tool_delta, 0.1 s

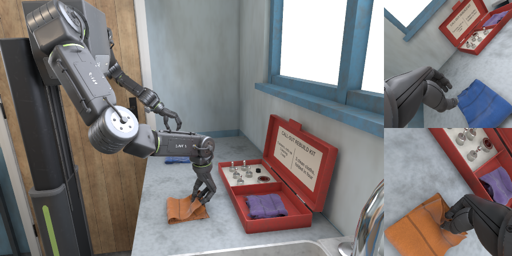R -9 481 759, -54 82 -17, 79 57 24, 0, tips 13 31 105, 18 42 106, 3 40 106, -11 38 103, -23 39 92. L -109 363 1209, 14 99 -2, -99 14 8, 23, tips 13 -22 104, 17 -57 105, 3 -57 105, -11 -57 102, -23 -58 92. Base. Camera 514, -1 28 96, 100 5 0

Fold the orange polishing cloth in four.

R500501504480502505500t501515494i499492497m502496498r500500500l500500500 L500500500t500501500i500499500m500501500r500500500l500500500 B500500500
